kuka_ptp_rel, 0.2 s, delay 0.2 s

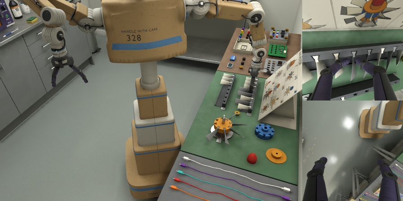R joints -16 131 20 133 -61 28 63, 272 -384 1167, 0 0 -100, 0 100 0, 126, tips 0 -74 146, 0 74 147. L joints 38 83 -142 71 27 17 -109, 64 629 819, 19 -12 -97, 84 -50 23, 14, tips 0 15 146, 0 -15 146. Torso joints 640. Base. Camera 1265 -62 1809, -77 4 -63, 11 99 -8

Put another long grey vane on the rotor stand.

L: PTP_REL {A1 -0.33, A2 -0.36, A3 0.02, A4 -0.54, A5 0.26, A6 0.23, A7 0.19}
L: GRIP(14.2)
